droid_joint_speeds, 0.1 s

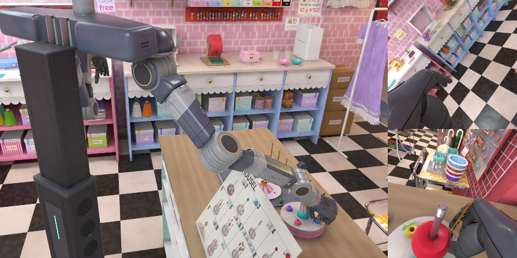R joints 90 53 -90 36 80 -20 11, 379 -698 62, 29 14 -95, 45 -89 0, 12, tips 15 27 125, 15 65 125, 7 43 68, -10 41 61, -22 40 55. L joints 21 27 11 122 1 -113 -9, 410 368 359, 0 0 -100, -92 -39 1, 96, tips 15 12 123, 21 -106 124, 4 -106 125, -13 -107 122, -28 -104 102. Torso joints 756. Base. Camera -659 -810 858, 76 47 -44, 54 -84 3

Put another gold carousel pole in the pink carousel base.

[0.00, 0.00, 0.00, 0.00, 0.00, 0.00, 0.00, 0.87, 0.000, 0.000, 0.000, 0.000, 0.000, 0.000, 0.000, -0.009, 0.009, 0.001, 0.000, 0.010, 0.000, 0.000, 0.000, 0.00, 0.00, 0.00, 0.00, 0.00, 0.00, 0.00, 0.00, 0.000, 0.000, 0.000, 0.000, 0.000, 0.000, 0.000, 0.000, 0.000, 0.000, 0.000, 0.000, 0.000, 0.000, 0.000, 0.000, 0.000, 0.000, 0.00]
